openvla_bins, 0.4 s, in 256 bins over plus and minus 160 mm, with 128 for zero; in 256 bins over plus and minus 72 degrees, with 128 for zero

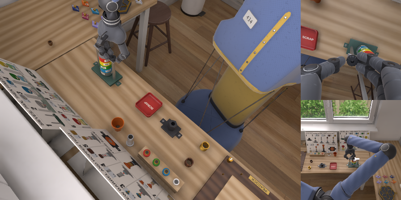R -153 -182 916, -10 50 86, -86 -48 18, 25, tips 0 -24 177, 15 24 178, -15 23 178. Base. Camera 1621, 11 -51 -85

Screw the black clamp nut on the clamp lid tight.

128 128 130 133 102 85 26 128 134 128 128 125 128 128 127 128 128 128 128
